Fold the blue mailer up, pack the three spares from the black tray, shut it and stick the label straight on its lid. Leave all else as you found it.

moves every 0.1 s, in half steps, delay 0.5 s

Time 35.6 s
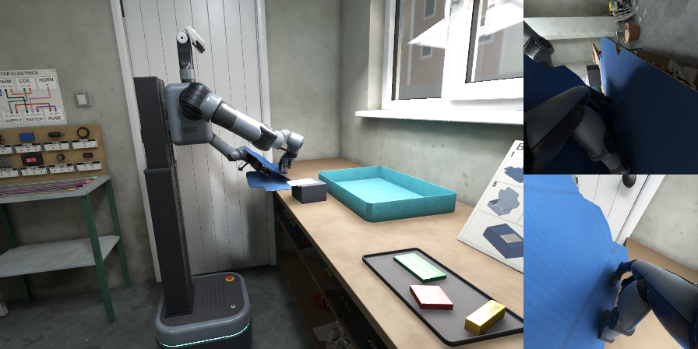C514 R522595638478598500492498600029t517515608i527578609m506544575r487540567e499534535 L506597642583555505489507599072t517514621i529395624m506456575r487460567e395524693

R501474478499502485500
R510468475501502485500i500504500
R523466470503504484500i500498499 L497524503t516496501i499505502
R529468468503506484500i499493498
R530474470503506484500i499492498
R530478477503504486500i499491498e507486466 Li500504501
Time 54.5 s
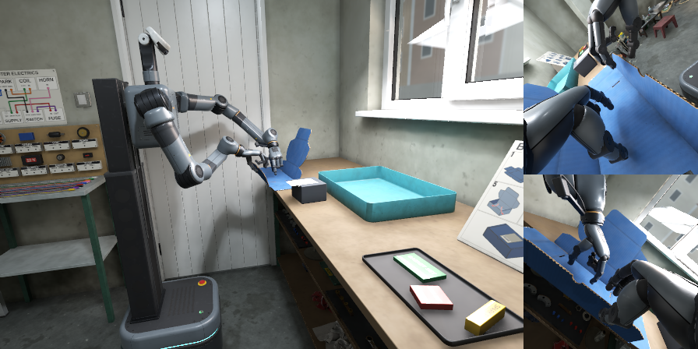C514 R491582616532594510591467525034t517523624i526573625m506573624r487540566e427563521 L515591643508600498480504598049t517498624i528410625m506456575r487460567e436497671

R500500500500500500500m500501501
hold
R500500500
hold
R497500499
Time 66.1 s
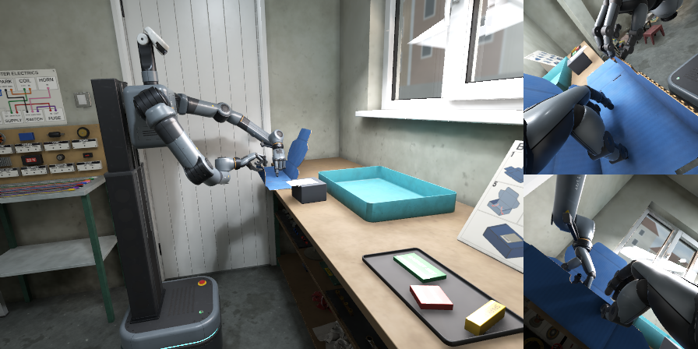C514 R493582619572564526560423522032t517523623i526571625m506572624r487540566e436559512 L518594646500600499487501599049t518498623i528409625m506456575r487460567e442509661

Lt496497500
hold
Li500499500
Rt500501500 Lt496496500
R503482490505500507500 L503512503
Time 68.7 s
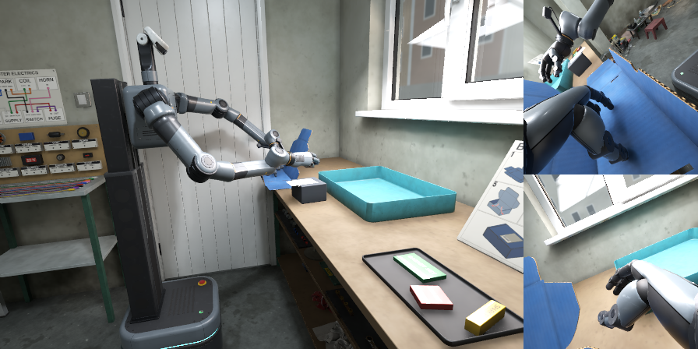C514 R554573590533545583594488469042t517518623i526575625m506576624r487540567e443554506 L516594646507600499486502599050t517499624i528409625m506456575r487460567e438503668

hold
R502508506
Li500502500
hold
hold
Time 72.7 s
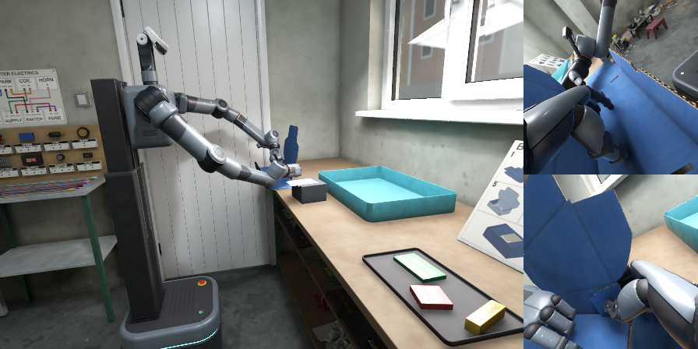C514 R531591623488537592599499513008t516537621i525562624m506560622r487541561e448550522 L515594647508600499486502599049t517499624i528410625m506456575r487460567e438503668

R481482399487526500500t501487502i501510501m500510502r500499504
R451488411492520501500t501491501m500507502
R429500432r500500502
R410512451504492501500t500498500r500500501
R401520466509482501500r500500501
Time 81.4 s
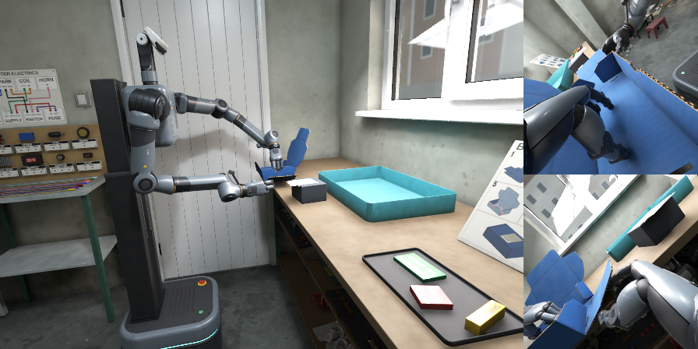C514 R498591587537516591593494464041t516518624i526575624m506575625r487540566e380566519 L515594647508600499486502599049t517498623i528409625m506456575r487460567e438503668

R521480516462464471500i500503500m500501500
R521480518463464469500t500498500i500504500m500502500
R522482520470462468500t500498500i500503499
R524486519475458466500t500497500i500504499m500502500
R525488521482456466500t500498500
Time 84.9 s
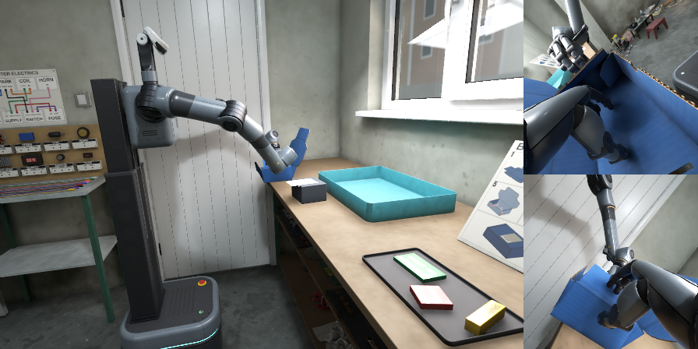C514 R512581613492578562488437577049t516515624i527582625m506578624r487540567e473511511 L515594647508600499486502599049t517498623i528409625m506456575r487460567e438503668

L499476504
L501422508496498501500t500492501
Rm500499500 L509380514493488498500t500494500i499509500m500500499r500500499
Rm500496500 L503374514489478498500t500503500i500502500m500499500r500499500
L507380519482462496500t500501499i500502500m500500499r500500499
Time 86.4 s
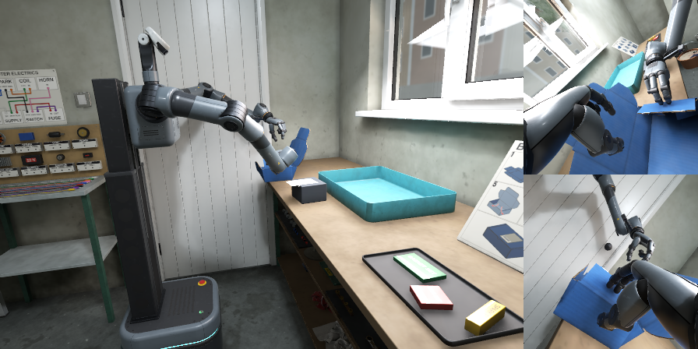C514 R512581613491578562489437577049t516514624i527580625m506580624r487540567e473511511 L527541657526595483423532555030t517486624i526422625m506456575r487460566e414476686

L523486500t500501500m500500501
Rm500498500 Lt500501500
hold
Rm500499500
L501502497502500499500
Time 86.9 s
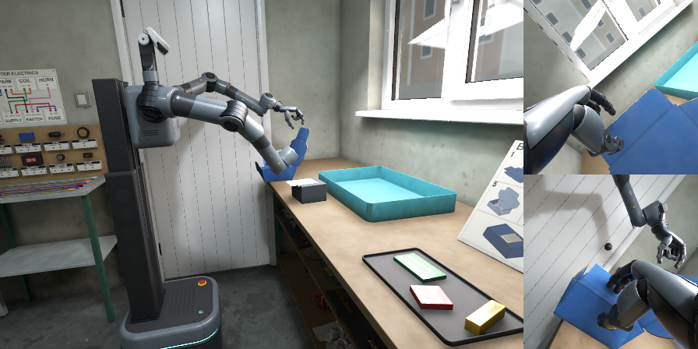C514 R513581613491578563489437577049t516514624i527580625m506580625r487540567e473511511 L552526656540592499408540500028t517484624i526423625m506456575r487460566e427463673

hold
Rm500499500
Rm500499500 L501500502
Rm500500499
R499504503m500500501 L507506502
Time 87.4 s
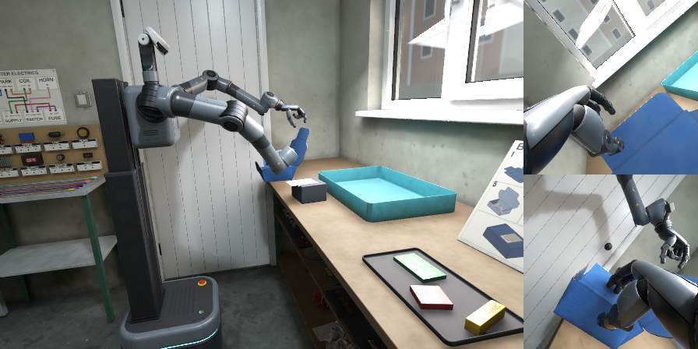C514 R513581613491578562489437577049t516514624i527580625m506579624r487540567e473511511 L552526657540591500409540500029t517485624i526423625m506456575r487460566e427463673

R496508506503502501500m500500501 L525522504
R494510508507502502500m500501501 L534542505
L525556506499500504500
L505552502500500506500t500496500i500504500
Rm500498500 L478526497500500506500t500493499i499506499m500500499
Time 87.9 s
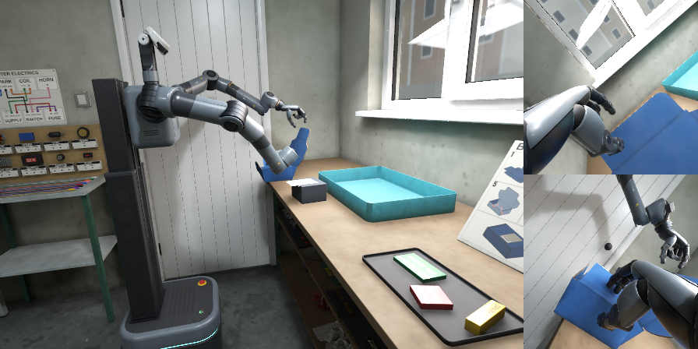C514 R512581613491578562489437577049t516514624i527580625m506579624r487540567e473511511 L552526657541591500409541500029t517485624i526423625m506456575r487460566e427464673

L458502496t500499500i500501500
L451490494499500503500t500496500i500504500
L453490493499500504500t500494499i499507499
Rm500497500 L456488495499500504500t501480496i498521495m500500497r500500498
R500504500498500501500t501501500m500499500 L455488493499500504500t502476494i498523493r500500497
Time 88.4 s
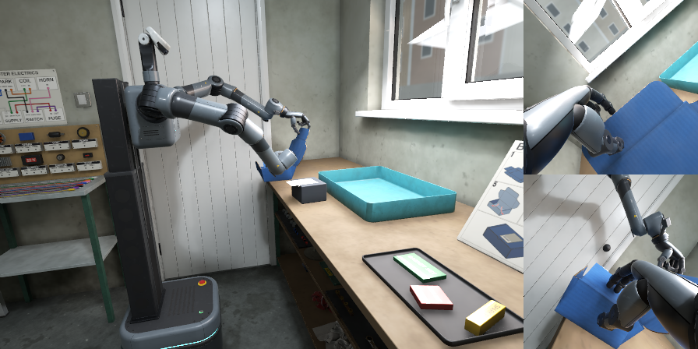C514 R512582614491575565490434575050t516514624i527580625m506581625r487540567e472513511 L554537657537593500407537500022t517480623i526427625m506456575r487460566e432470671

R499506503494500500500t501505499i500497499m500497499r500500499 L453488493500500506500t504469488i498529487m500500497e465472510
R499508503489500498500t501509499i500495500m500495499r500500497 L454490495500500506500t503479492i499519491m500500497r500500497e467476510
R499508504487500498500t500499500i500499500m500498500r500500499 L456490495500502506500m500500497r500500497e467478510
R499506503487500498500t500497500m500498500r500500501 L455490493500502506500t502485495i499515494m500500497e465480510
R501506502i500501500 L452492492500500506500t501487496i499512496m500500497r500500497e464486513
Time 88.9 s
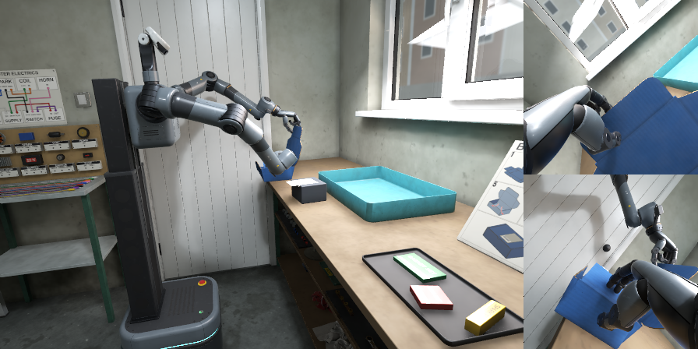C514 R512582614491576565490435575050t517514624i527580625m506581625r487540567e472513511 L541534655534594500406534500000t518463620i524445621m506456572r487460564e423463675

Rt500498500m500498501 L459494493500500506500t500493498i499507498m500500497e470490511
L477496495t500497499i500502499m500500497r500499497
Lt500501500i500499500m500500497
Lt500503501i501497501m500499498r500499498
Rm500497500 Lr500499499
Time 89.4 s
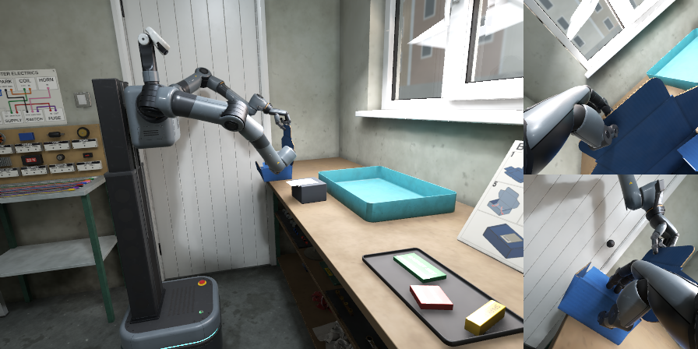C514 R512583615492581558489441580047t517515623i526578625m506580624r487540566e473510512 L528532654529596500404529500000t518462621i524446622m506456567r487460560e414458679

R500506500496498499500t500504500i500497500m500495500 Lt499503502i500498502m500500501r500499501
R499506504489494500500t500507500m500496499 L500502500t500506502i501493502m500501506r500500505
R499510509484490497500t501517497i499492499m500491498r500500497 Lt500506501i501493502m500503509r500503507
R498514507482492498500t502529493i499485498m500484496 Lm500501508r500502507
R499516503487496498500t503534488i498481496m500480494r500500497 Lm500499506r500501505
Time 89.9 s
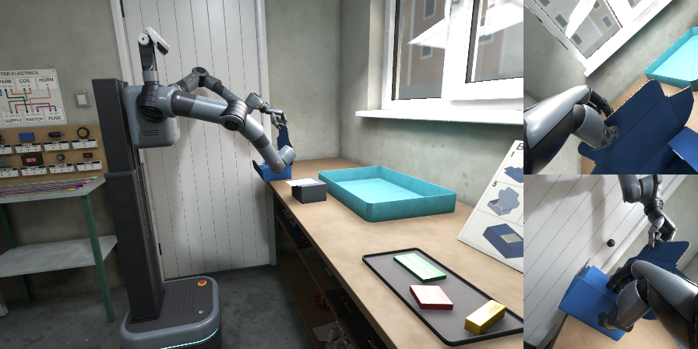C514 R512583615492581558489441580048t517515624i526578625m506581625r487540567e473510513 L527532653528596500404528500000t517465622i524443623m506455564r487458557e411457680

R497518499491500499500t499489502i500499500m500497500r500500499 Lr500499503
Rt498477506i500504501m500502502r500500503
Rt499471506
Rt500487502i500503501m500501502
R498510501496500499500t500504500i500499500m500499500
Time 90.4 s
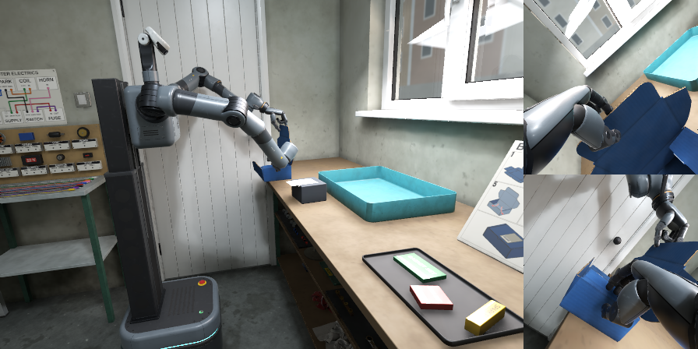C514 R512583617490586550483449584013t518541618i526571624m506572623r487540564e474507518 L526532653528596500404528500008t517471623i525435625m506457573r487461565e412457680

R498512507493498498500t500514498i500496499m500496499r500500499
R498514511489498498500r500500498
R498516511482500498500
R498518511475500496500r500500498e500468536
R499520509468500494500t500501500e499460545
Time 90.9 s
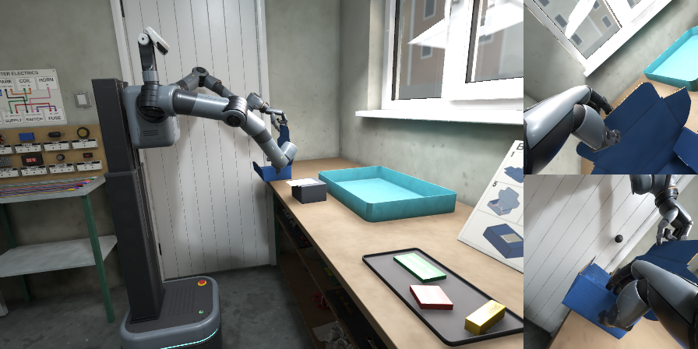C514 R512584616491587548483451585039t517520624i526575625m506576625r487540567e474506518 L527532653528596500404528500009t517471623i525435625m506456575r487460567e412457680

R500518506463500492500e497462546
R499516503463500492500e495466546
R499512503463500492500e492470548
R499512504463500492500e488480551
R501508504468502492500e487482547
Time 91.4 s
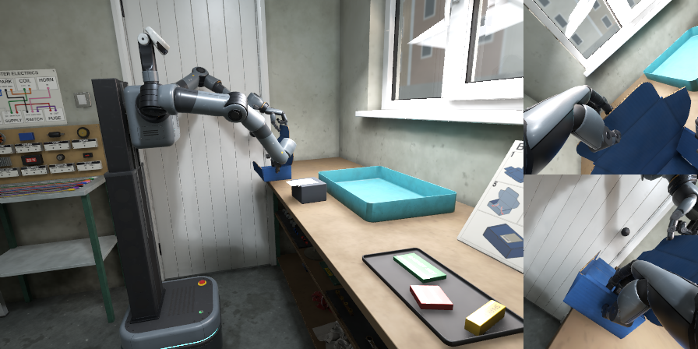C514 R511587619494595530481469593026t517531622i526573624m506574624r487540564e474500526 L527532653528596500404528500009t517471623i525435625m506456575r487460567e412457680

R502506499480502497500
R501506497491500499500
hold
hold
R502510493513500502500
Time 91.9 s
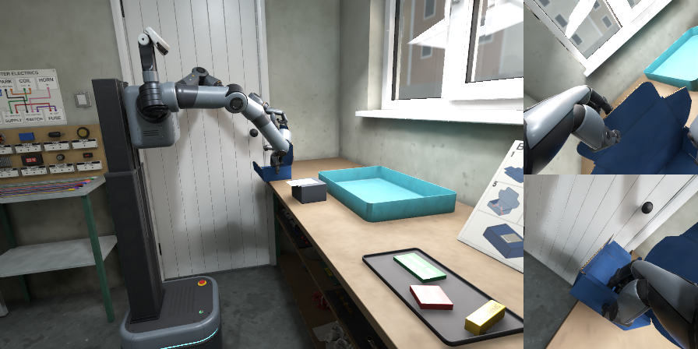C514 R511589619500600501480499598026t517530622i526573624m506573624r487540564e472493538 L527532654528596500404528500009t517471623i525435625m506456575r487460567e411457680

R501514491525498506500t500502500i500498500e514548444
R501514491523498505500
R501510491514500503500t501503500m500499500
R496508495i500497500m500498500
R493508498t501503499
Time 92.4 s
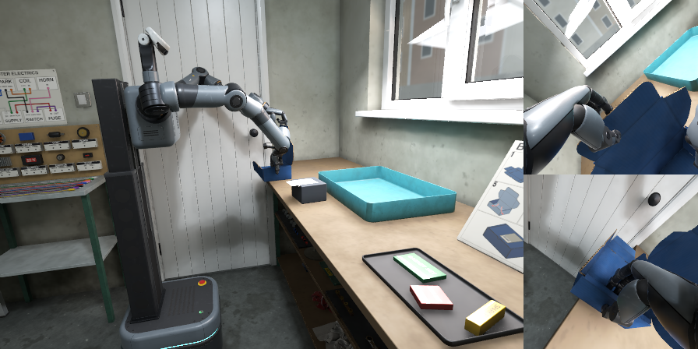C514 R511589619500600503480497598026t517530622i526572624m506573624r487540564e472494538 L527532654528596500404528500009t517471623i525435625m506456575r487460567e411457680

R492508496t501504499i500496500m500497500
R492508494498500501500i500497500
R490506495t500501500i500499500m500499500
R490508497i500500499m500501500
R493512498i500500499
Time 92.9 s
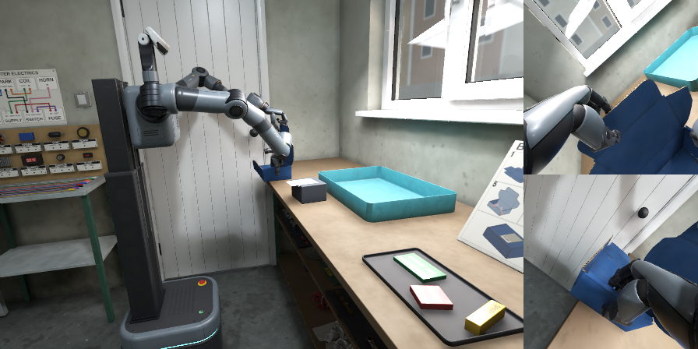C514 R511590619498599515479485597026t517530623i526572624m506572624r487541563e473500530 L527532653528596500404528500009t517471623i525435625m506456575r487460567e412457680

R493518498
R493524498t500501500i500499500m500499500r500500501
R492530496t500499500i500502501r500500505
R494538496t501506499i500498500m500496499r500500504
R494544496t501512497i500495499m500494498r500500501
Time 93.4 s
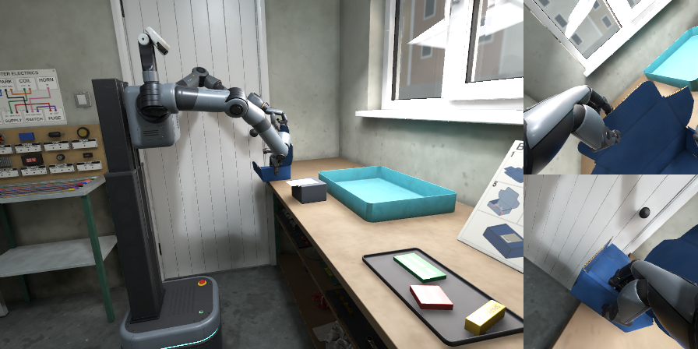C514 R510590619498599514480485597026t517530623i526572624m506573624r487540562e474499529 L527532653528596500404528500009t517471623i525435625m506456575r487460567e412457680

Rt502515496i499493499m500493498r500501499
R494542494496500506500t501514496r500500499
Rt501512497i500497500r500500499
R492538496498500507500t501510498i500499500m500499500
Rt501507498i500501500
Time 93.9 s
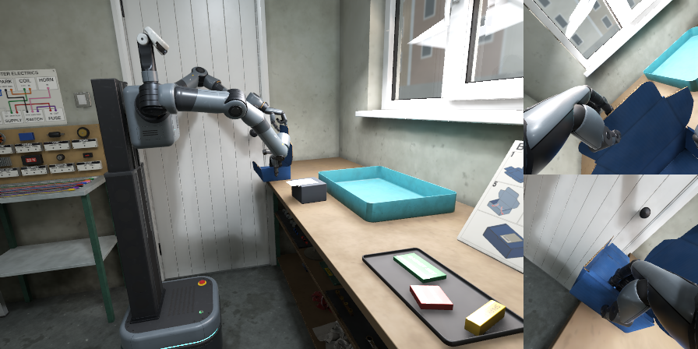C514 R510591619500599515479485597025t517529623i526571624m506570623r487542559e473500530 L526531653528596500404528500009t517471623i525435625m506456575r487460567e412457680

Rt500505499i500502500m500501501r500499500
Rt500504499i500503500m500502501
Rt500503500i500502501m500502501r500499502
Rt501506499 Lm500501500
Rt501509499i500499500m500499500
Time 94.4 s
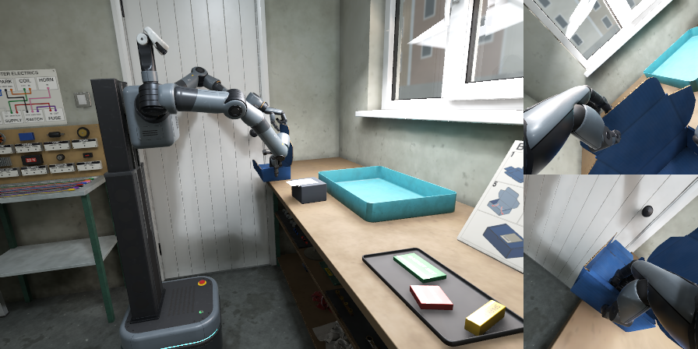C514 R510591619500599513479487597023t517529623i526569624m506567623r486544557e473500531 L526531653528596500404528500009t517471623i525435625m506456575r487460567e412457680

Rt501509498i500498499r500499502
R490530497489502506500t500505499i500499500m500499500r500500501
R488520502471502502500t500499500i500501500m500501500
R484510508460502500500t500498500r500500501e482472562
R484498510456504497500t500497500i500502500m500502500r500500501e477474568
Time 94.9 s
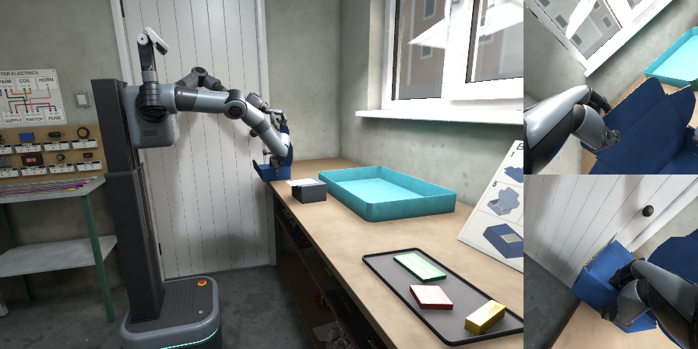C514 R510592619500599513478487597027t517527623i526572624m506570624r486543556e473500531 L526531653528596500404528500009t517471623i525435625m506457575r487460567e411457680

R491488510457504494500t501500500m500501500e471484568 Lm500499500
R493486511461502493500t501500500i500502500m500501500e468502565
R494500508472502493500t500499500i500503500m500502500e476522547
R496522508486502497500e484542521
R499528503496500499500i500496500m500501501r500497511e491538505
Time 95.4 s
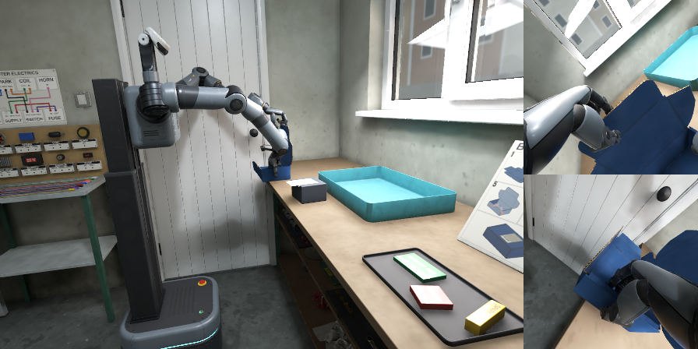C514 R508593619503599487480513597031t516525623i526573624m506572624r486543556e470494543 L527532654527596500404527500009t517471623i525435625m506457575r487460567e412457680

R501518497i500496500m500501501e497522499
R501506496t501506499i500499500m500499500e502508495
R500504494t502520495i500495499m500492498r500500501e504502494
R502502493t504533489i499487497m500485495r500500497e506504492
R502502495t504535485i499482495m500482493
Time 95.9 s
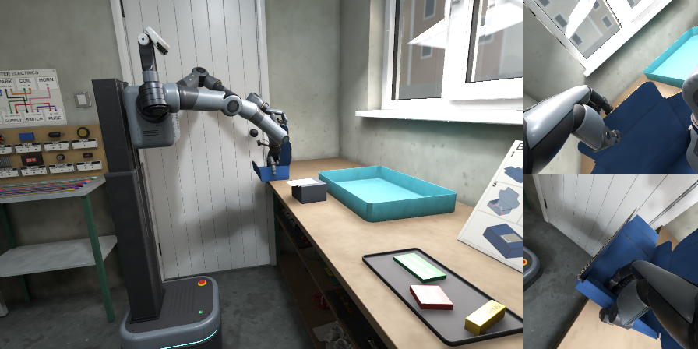C514 R507594620506594466482534592036t516522624i526574624m506575624r487541561e465500552 L527532653528596500404528500009t517471623i525435625m506456575r487460567e412457680

R503502497t503526488i499485496m500488495r500500497
R501502496t502522490i499482494m500489497r500500497
R501502496
R501504496i499481494m500488496r500500497e502506493
R501504496t502526487m500487495r500500497e504512492 Li500501499
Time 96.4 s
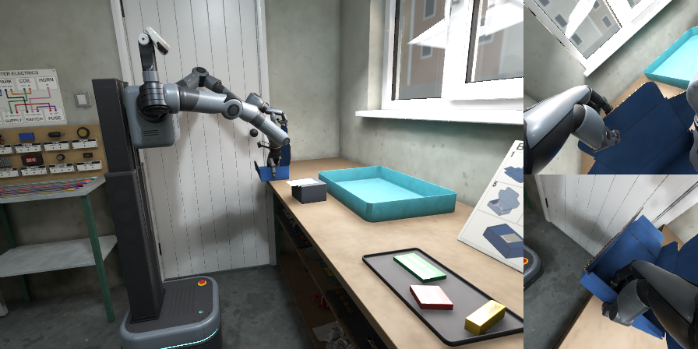C514 R507595619507594466482534592007t519541619i525567623m506562620r487541564e465501551 L527532653528596500404528500010t517471623i525435625m506456575r487460567e412457680

R500504494t502527487i499482494e504508492
R500504494e503504497
R501506496m500487494r500501497e501508496 Li500501500
R501508496e501512496
R501510496e499514498
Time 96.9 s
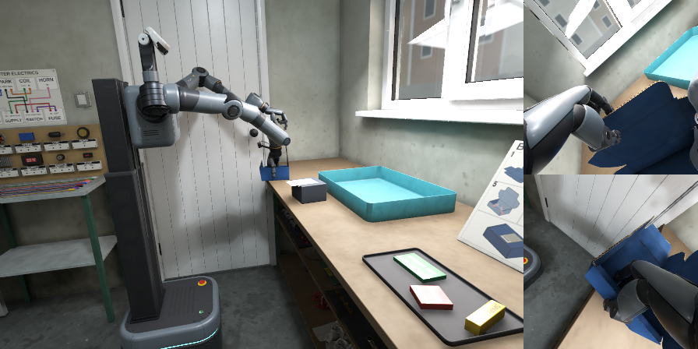C514 R507595619507594467482534592006t518540620i525564623m506561621r487541561e466502549 L527532654528596500404528500009t517471623i525435625m506456575r487460567e411457680

R501512496
Li500501500
hold
hold
R500508494 L503464501t500507500i501494500e486484497
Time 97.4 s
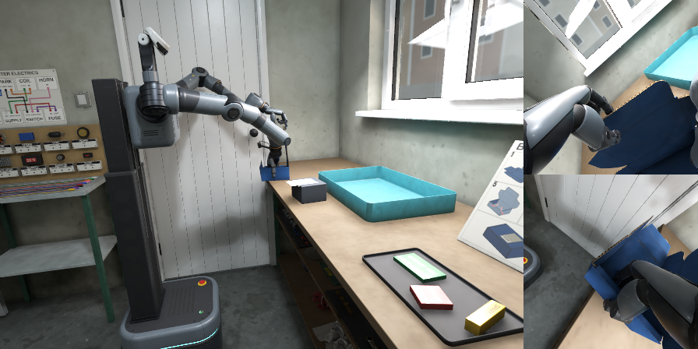C514 R507595618507594467482534593006t518539621i525563623m506560622r486543558e466503548 L526532653528596500404528500009t517471623i525435625m506456575r487460567e411457680

R500506494t501527487m500486493r500500499 L496432499t500504500i501496500e471476497
L472438493t500508500i501491500e453488512
R501506491 L446466485t500502500i500498500e441512530
R503506478498498501500e510502480 L428492483498502501500t500507500i501494500e431536539
R505506460498496501500e520494461 L422514483496504501500t500503500i500498500e429550540
R507506442498494501500 L431536480490510501500t500508500i501493500e439552532
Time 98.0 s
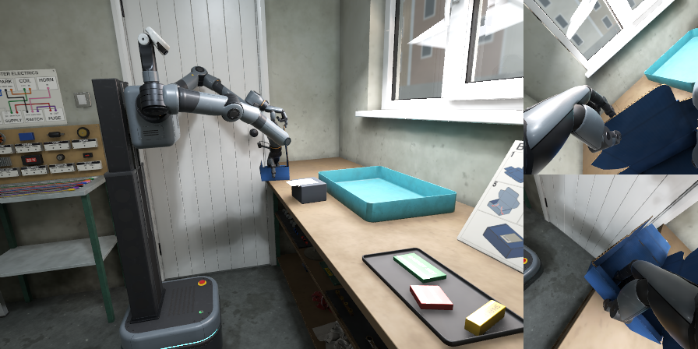C514 R507595618507594467482534592006t518539621i525563623m506560622r486543558e467503548 L526525654528596500404528500015t517475623i525432625m506456575r487460567e408455680

R510506428498492501500 L442556474482514502500t500502500i500498500
R511506419498492501500 L451568471477518502500t500507500i501494500
R512506415498492501500 L458574471475518502500t500510500i501490500
R511506411499492503500 L475580473477516506500t500511500i501489500
R513506411499492503500 L493584475478512510500
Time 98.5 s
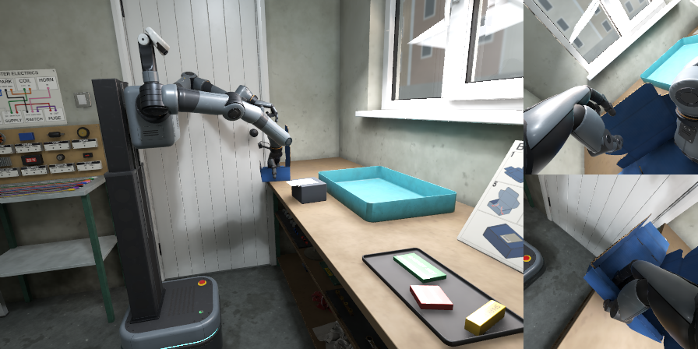C514 R509595609508594467480534592006t517539621i525563623m506560621r486543557e470500541 L507525649527596494404528504027t517483623i526424625m506456575r487460567e391464689

R513506412498492501500 L503586473476508511500
R513506412498492501500t501527487i499485495m500485492 L505588473476508511500
R511506418499492503500 L504586475476508511500
R509506425499492503500 L505576477478506510500
R507506436498494501500 L503548486487504505500
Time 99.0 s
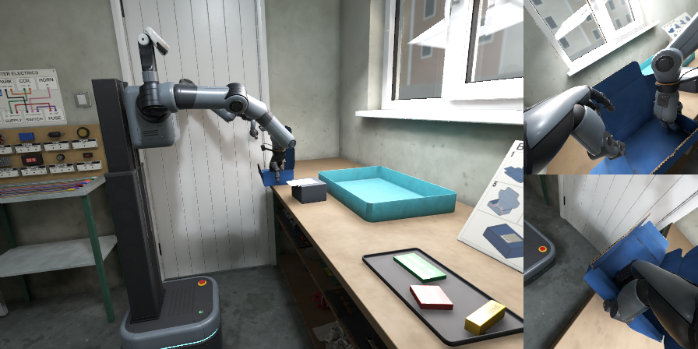C514 R511595590510594468474534590006t517539621i525562623m506560621r486543557e475494524 L499544642521594473404525511043t517494623i527413625m506456575r487460567e390472692

R506506447498496501500
R503506467 L499500498500500500500
R501506485498498501500
hold
hold
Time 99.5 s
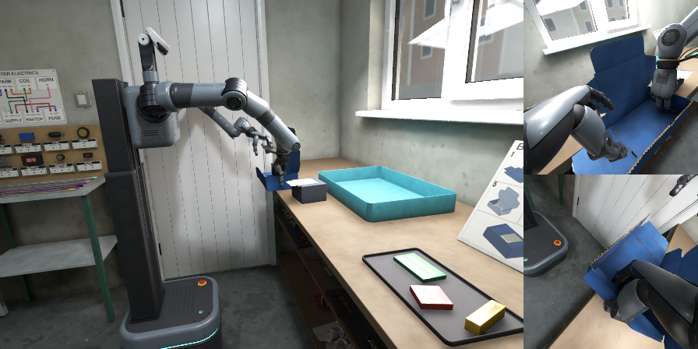C514 R515595570512594468468534588006t517539621i525562623m506560621r486543557e475491509 L500564635511589455403519513045t517495623i527412625m506456575r487460567e399487693

L516506473513528493500t500502500i500498500
L530510447523556487500
Rt501527488i499485494m500485491 L537510438529566485500t500507500i501494500
L536510440529566487500t500502500i500498500
L533510439529568487500t500506500i501494500
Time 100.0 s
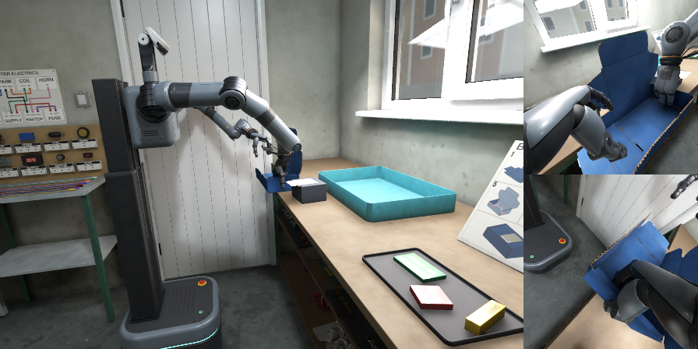C514 R515595566513594468466534588006t516539621i525562624m506560621r486543557e475491507 L500564635510589455403519515045t517495623i527412625m506456575r487460567e398487693

L533510439529568485500t500502500i500498500
L533512437529566485500t500508500i501492500
L532514440529564485500t500502500i500498500
L528526448524554489500t500505500i500495500
L523540458518542491500
